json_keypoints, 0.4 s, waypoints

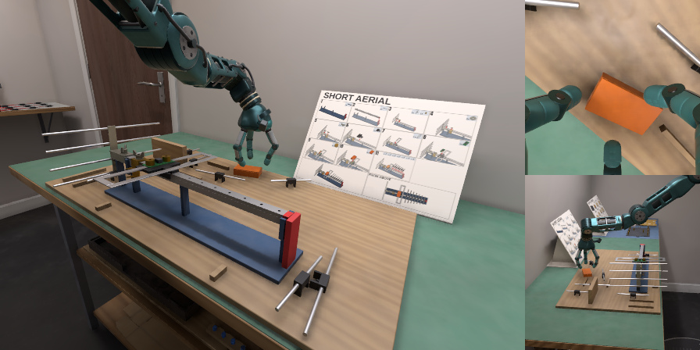R 620 67 65, 0 0 -100, -33 94 0, 66, tips 0 -41 153, 36 21 153, -35 20 152. Base. Camera 20 -361 315, 77 51 -38, 56 -82 5
{"arm": {"points": [619.6, 67.4, 185.5, 633.8, 26.9, 65.5, 605.2, 107.9, 65.5], "thumb": [0.0, -41.1, 152.9], "index": [36.1, 20.8, 152.6], "middle": [-35.5, 20.5, 152.4]}, "base": [0.0, 0.0, 0.000]}

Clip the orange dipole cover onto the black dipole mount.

{"arm": {"points": [619.8, 71.1, 150.4, 635.0, 30.7, 30.4, 604.8, 111.6, 30.4], "thumb": [0.0, -41.2, 152.8], "index": [36.2, 20.8, 152.6], "middle": [-36.2, 20.8, 152.3]}}
